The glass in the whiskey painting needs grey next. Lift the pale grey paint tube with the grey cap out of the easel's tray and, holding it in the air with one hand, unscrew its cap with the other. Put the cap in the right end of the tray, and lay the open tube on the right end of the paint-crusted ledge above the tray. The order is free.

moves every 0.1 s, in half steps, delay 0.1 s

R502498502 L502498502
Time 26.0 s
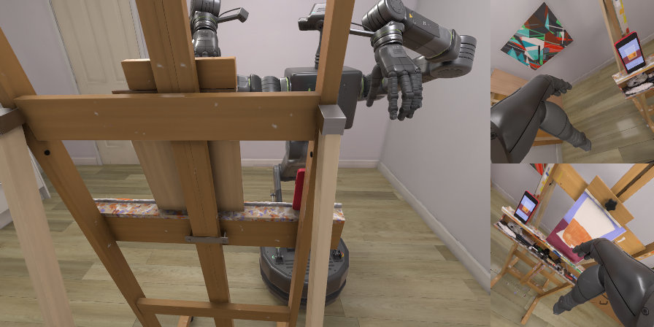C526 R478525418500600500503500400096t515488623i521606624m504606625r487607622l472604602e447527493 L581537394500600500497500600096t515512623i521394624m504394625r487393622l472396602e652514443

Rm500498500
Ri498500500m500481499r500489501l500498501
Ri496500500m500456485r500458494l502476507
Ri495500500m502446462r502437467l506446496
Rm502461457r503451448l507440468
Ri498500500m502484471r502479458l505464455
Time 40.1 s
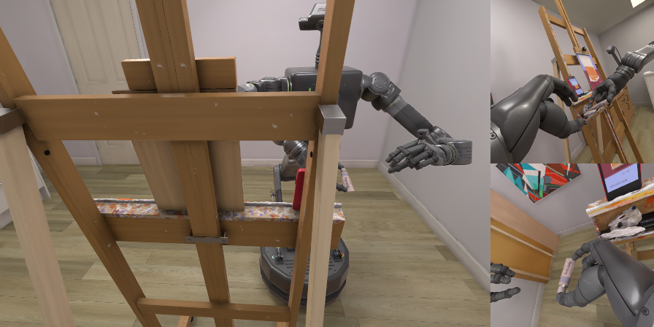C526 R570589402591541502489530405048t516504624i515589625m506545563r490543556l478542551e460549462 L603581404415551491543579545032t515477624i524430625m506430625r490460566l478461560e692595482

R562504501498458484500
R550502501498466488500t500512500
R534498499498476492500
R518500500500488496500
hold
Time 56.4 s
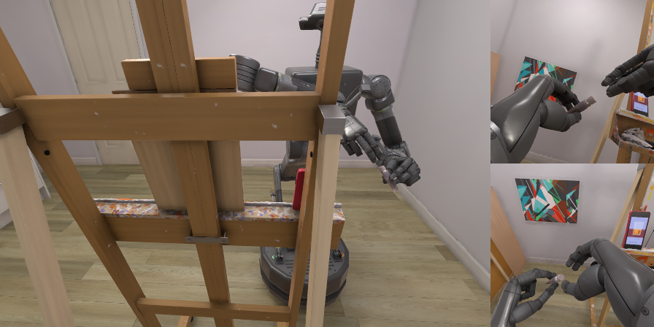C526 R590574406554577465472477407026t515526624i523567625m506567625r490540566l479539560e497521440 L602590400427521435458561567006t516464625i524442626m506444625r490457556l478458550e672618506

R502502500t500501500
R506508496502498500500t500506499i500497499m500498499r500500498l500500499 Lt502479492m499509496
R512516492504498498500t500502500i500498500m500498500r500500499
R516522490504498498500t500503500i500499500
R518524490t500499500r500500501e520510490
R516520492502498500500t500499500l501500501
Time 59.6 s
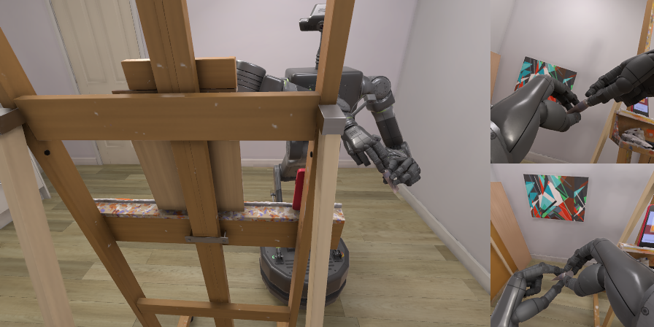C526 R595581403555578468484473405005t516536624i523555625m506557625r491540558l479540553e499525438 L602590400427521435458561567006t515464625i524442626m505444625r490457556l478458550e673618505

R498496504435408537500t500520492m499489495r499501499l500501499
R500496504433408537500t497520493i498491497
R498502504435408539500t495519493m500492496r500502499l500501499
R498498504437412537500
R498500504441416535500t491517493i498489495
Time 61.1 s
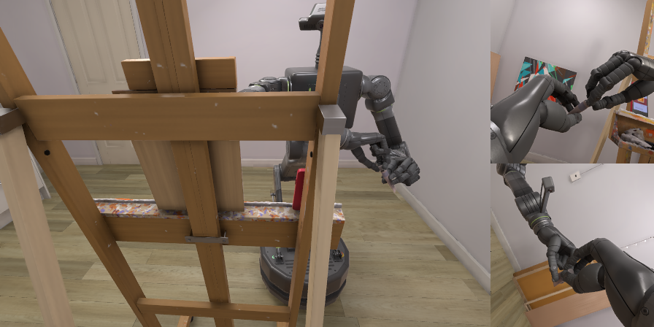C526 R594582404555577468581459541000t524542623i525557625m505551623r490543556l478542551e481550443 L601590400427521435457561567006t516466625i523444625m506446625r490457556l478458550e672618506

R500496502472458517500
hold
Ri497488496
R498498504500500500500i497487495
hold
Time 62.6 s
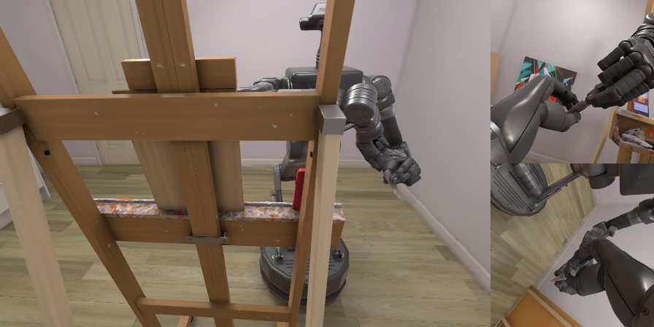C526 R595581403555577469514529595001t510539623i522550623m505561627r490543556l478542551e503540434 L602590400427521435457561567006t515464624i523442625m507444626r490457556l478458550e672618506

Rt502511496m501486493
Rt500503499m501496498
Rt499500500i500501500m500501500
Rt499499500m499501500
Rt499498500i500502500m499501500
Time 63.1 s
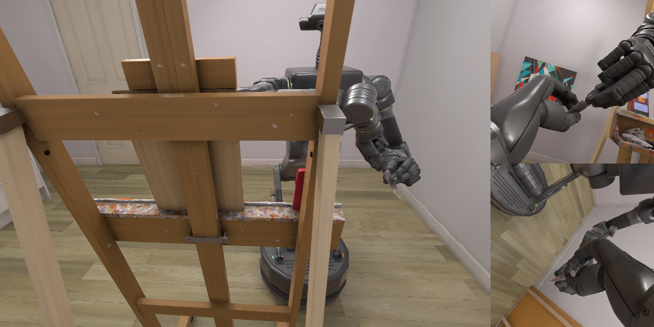C526 R594581403555577469514528595004t511538623i523551623m505563627r490543556l478542551e503540434 L602590400427521435458561567006t515464624i523442625m507444626r490457556l478458550e673618506

Ri500503500m500502499
Rt501494500i501509501m500505499r500499502l500499501
Rt502493501i501512502m501504498l500499504
Rt503494501i501513502m502501498r500498506l500499503 Li499511496m499510495
Rt503497501i500506501m501499499r500499504l501499505
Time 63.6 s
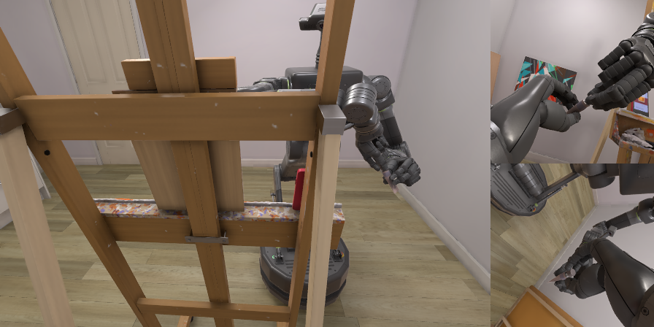C526 R594581403555577468514528595019t512531624i524562625m505568626r490542558l478541553e503540434 L602590400427521435458561567006t514464624i523442625m507444626r490457556l478458550e673618506

R500498502506508498500t502496500i500503500m501500500l500500503
R500498502526540485500i500501500m500501500r500500502l500500503
R500498504547574471500r500500502
R498498504557590463500r500500502e419538530
R500496506559594461500r500500502l501500501
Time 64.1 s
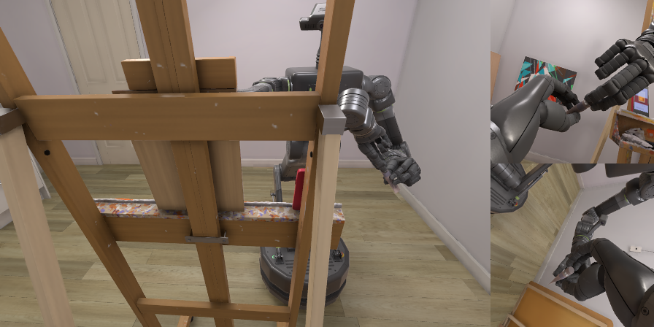C526 R595581403554578467540510591026t515526624i524567625m506568625r490541563l478540558e497544436 L602590400427521435458561567006t514464624i524443625m507443626r490457556l478458550e672618506

R502498506559594461500r500500502 Lt502480492i498510497m499511494
R504498506557592461500
R502498506551582465500l500499501
R502496506543570469500
R504496506539566469500e510386508 Le500500502
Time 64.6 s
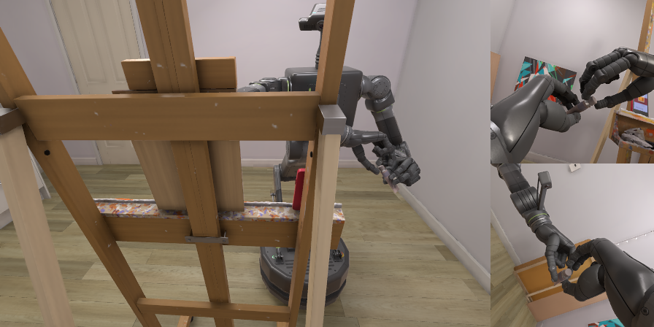C526 R595581404551579465586454521026t515526624i524568625m506568625r490541565l479539559e479541444 L602590400427521435458561567006t514464624i524443626m507444625r490457556l478458550e673618506

R506494506543572465500
R500496500545580465500e558392495
R498500498549586463500
R498500498551592461500e566460479
R500502500553594459500e575486471
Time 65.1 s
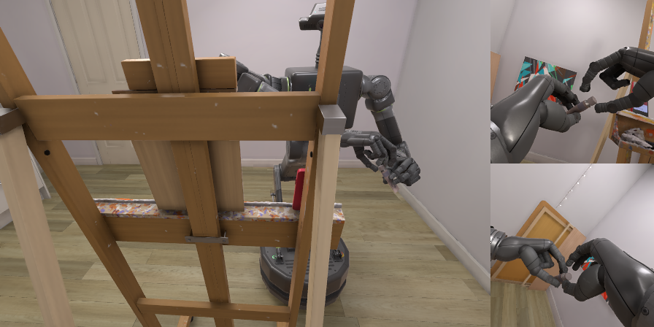C526 R595580404551578462562437454026t515526624i524568625m506568625r490541565l478539559e488520444 L602590400427521435458561567006t514464624i524443626m507444625r490457556l478458550e672618506

R502500502553594459500
R504498504553594457500e581516468
R504498504549590457500
R504498504533560471500
R504500504514528486500e526508491
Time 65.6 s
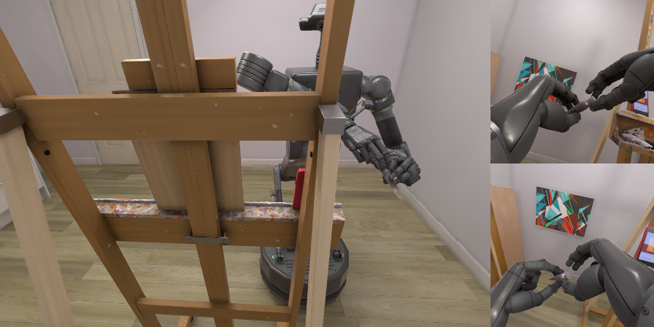C526 R595581404546578459481463409026t515526624i524568625m506568625r490541565l478539559e506521437 L602590400427521435458561567006t514464624i524443626m507444625r490457556l478458550e673618506

hold
R500496500 Lt503479492
hold
hold
R498500506500496494500t500501500i500498500m500498500e480520498
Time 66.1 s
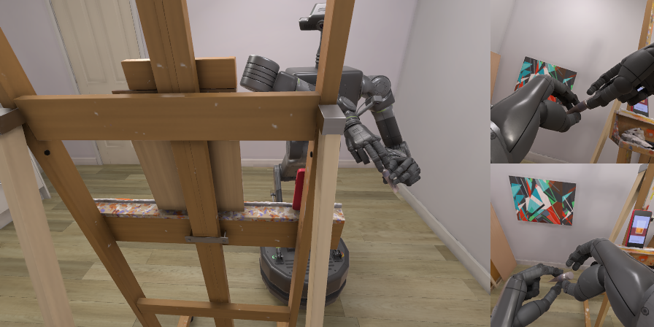C526 R595581404546578458468471410026t515526624i524568625m506568625r490541565l478539559e510522436 L602590400427521435458561567006t515464624i524443626m507444625r490457556l478458550e673618506

R498504508500494488500t501502500i500499500m500499500
R496504506498494490500t501506499i500497499m500497499r500500499l501500499
Rt500503500i500496500m500496500r500499501l501500500
R498498502500500498500t500503500m500496500
R500498502t500502501i500497501m500496501r500500501l500500501
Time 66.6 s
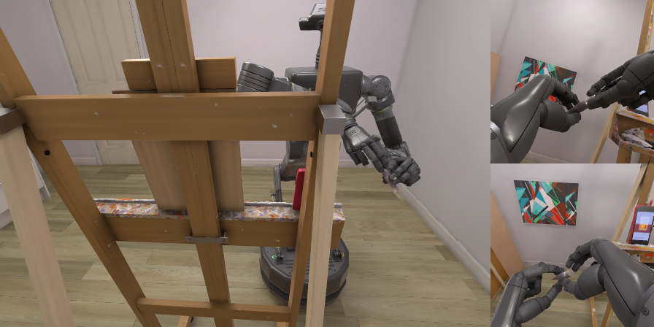C526 R595582405552575459470472409019t515531624i524564625m506565625r490540565l479539559e506526436 L602590400427521435458561567006t515464624i524443626m507444625r490457556l478458550e673618506

R500498502500500500500i500496500m500496500
Rt500503500i500495500m500495500
Rt500504500i500495500m500495500
Rt500504500i500495500m500495500
Rt500502500i500499500m500500499
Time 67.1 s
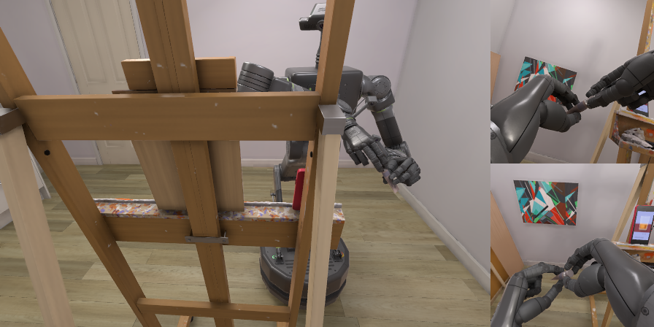C526 R595582405552575460469472409010t515534624i524558626m506558626r490540566l479539560e506526436 L602590400427521435458561567006t515464624i524443626m507444625r490457556l478458550e673618506

Rt500504499i499498499m500498499r500500499l500500499
Rt501508497i499496498m500496498r500500497l500500498
Rt501511496i499494497m500494497l501500497
Rt500506498i499496499m500496498r500500497
Rr500500497l501500497
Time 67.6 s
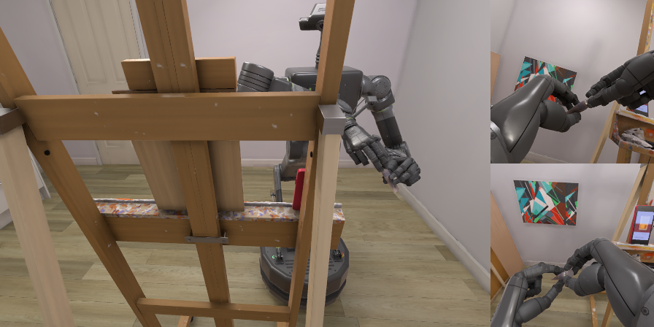C526 R595582405552575460469472409006t516536624i524557625m506557625r490540564l479539557e506526436 L602590400427521435458561567006t515464624i524443626m507444625r490457556l478458550e673618506

Rr500500497
Rr500500497l500500498 Lt503479492i497511495
Rr500500497l500500498
R498498502488482510500t501507498l500500498
R498498502465448527500i499496498r500501498l500501498
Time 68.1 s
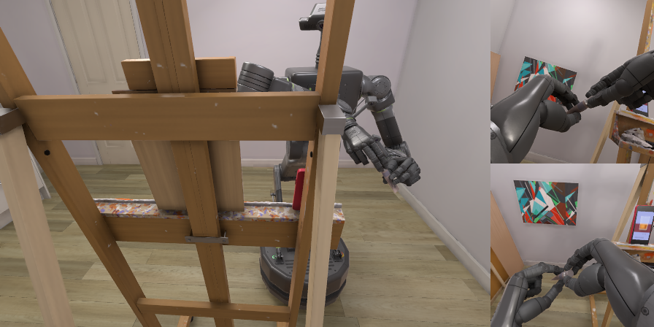C526 R595582405552575460469472409007t515535624i524557626m506557625r491540560l479539554e506526436 L602590400427521435458561567006t515464624i524443625m507444625r490457556l478458550e673618506

R496496500447422543500t501508497i499495498m500496498e440478525
R496496502439410549500r499501498l500501499e435470533 Le500500500
R498496502437408549500t500510497i499494498m500495498r499501499l500501499e427492533
R498500504439410549500t500511497
R498496502441412547500r500502499l500501499
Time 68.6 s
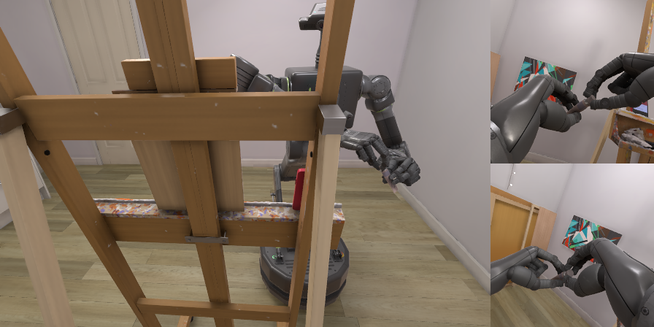C526 R595581405552575459546436438006t516536624i524557625m506557625r490541557l478541552e489523442 L602590400427521435458561567006t516464624i523443625m507444625r490457556l478458550e672618506

R498498502443416545500
R498498502447422541500
R498500502453432537500
R494500498461442533500
R494500498463444531500
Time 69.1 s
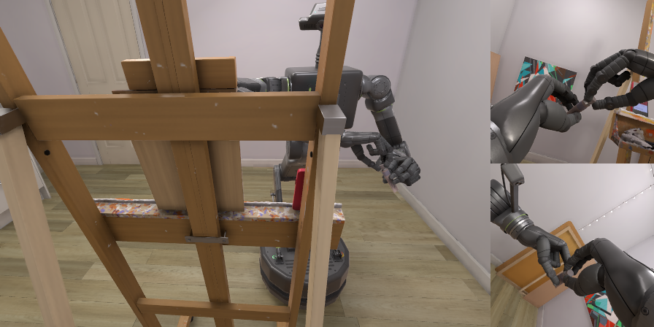C526 R595581405552575459584446508006t516536624i524557625m506557625r490543556l478542551e479536445 L602590400427521435458561567006t516464624i523443625m507444625r490457556l478458550e672618506

R496498500455434537500
R502496504447420543500
R504496504441412547500 Lt502479492i498510496
R502496504439408551500t499510497
R500496504439408551500
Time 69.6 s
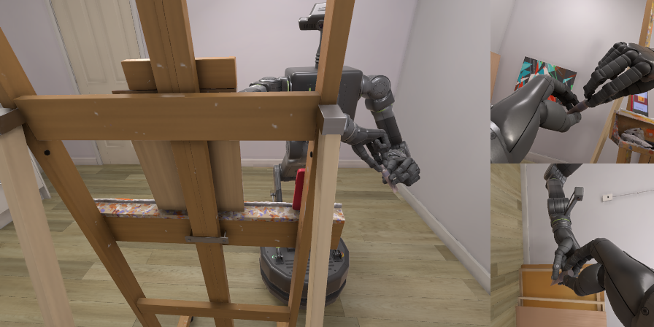C526 R595581405552575459569492572006t516536624i524557625m506557625r490543556l478542551e487548440 L601590400427521435458561567006t515465624i523443625m507444625r490457556l478458550e672618506

R500496504441410551500
R500498504441412551500
R500498504439412551500
R500496504439412549500
R498496504441412549500
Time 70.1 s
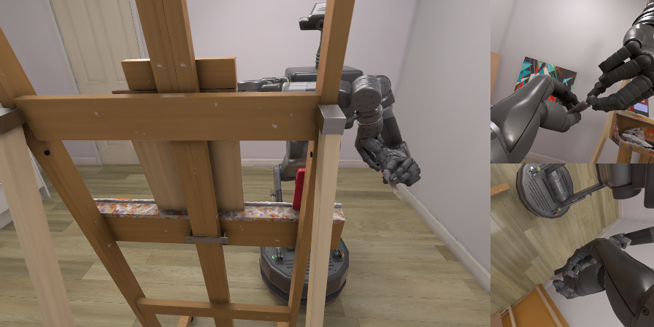C526 R595581405552575459480557580006t516536624i524557625m506557625r490543556l478542551e509532434 L602590400427521435458561567006t515464624i523443625m507444625r490457556l478458550e672618506

R498498504439412551500
R498498504439412551500
R498498504439412549500
R498498504441412549500e522448514
R498498504441412549500
